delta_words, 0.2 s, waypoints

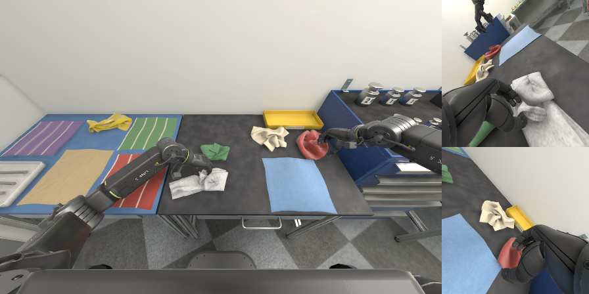R 407 443 367, 0 100 0, -18 0 98, 44, tips 13 11 104, 18 67 105, 3 68 105, -11 68 102, -23 70 92. L -75 555 318, 0 100 0, -96 0 -26, 27, tips 13 -19 104, 20 -58 106, 5 -59 105, -8 -34 55, -18 -33 50. Base. Head 0 50. Camera 1396, 0 77 64, 100 0 0

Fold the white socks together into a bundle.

R right 0 tipaway 0 open 1t500500500i500500500m500500500r500501500l500500500 L close 8t500496500i500506500m500505500r500500500l501500500 B500500500 E501500
